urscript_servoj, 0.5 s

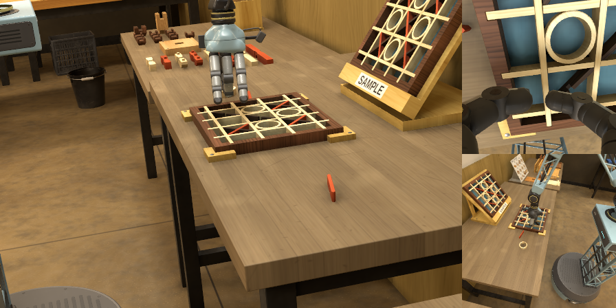R joints 4 43 -4 118 -6 21 102, 603 -91 60, -5 -8 -100, -23 -97 8, 13, tips 0 -19 158, 30 123 158, 0 17 160, -30 124 158. Torso joints 623. Camera 141 -1736 508, 25 91 -34, 95 -30 -9
servoj([0.0726, 0.7509, -0.0635, 2.0649, -0.1024, 0.3690, 1.7828])
rq_move(234)
set_thumb([0.000, -0.019, 0.158])
set_index([0.030, 0.123, 0.158])
set_middle([0.000, 0.017, 0.160])
set_ring([-0.030, 0.124, 0.158])
set_torso([0.623])

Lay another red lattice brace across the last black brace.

servoj([0.0737, 0.7632, 0.0526, 2.0193, -0.3459, 0.3476, 1.3831])
rq_move(233)
set_index([0.030, 0.125, 0.157])
